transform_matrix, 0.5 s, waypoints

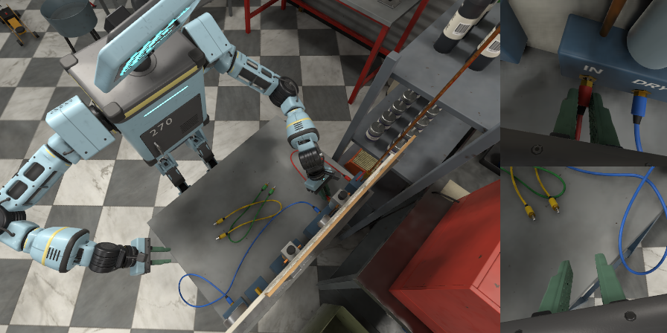R 403 -330 124, 37 54 -75, 82 -57 -1, 29. L 651 274 66, 57 2 -82, 3 -100 0, 15. Base. Camera 717 -178 1096, -33 28 -90, 69 72 -3
right matrix: 0.433 0.824 0.367 0.403 0.618 -0.567 0.544 -0.330 0.656 -0.009 -0.754 0.124; gripper: 0.029
left matrix: 0.819 0.035 0.572 0.651 0.027 -0.999 0.021 0.274 0.573 -0.002 -0.820 0.066; gripper: 0.015
base: 0.000 0.000 0.000

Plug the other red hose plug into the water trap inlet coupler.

right matrix: 0.434 0.824 0.366 0.404 0.618 -0.567 0.544 -0.330 0.656 -0.010 -0.755 0.124
left matrix: 0.812 0.035 0.582 0.664 0.027 -0.999 0.023 0.276 0.582 -0.003 -0.813 0.067; gripper: 0.000
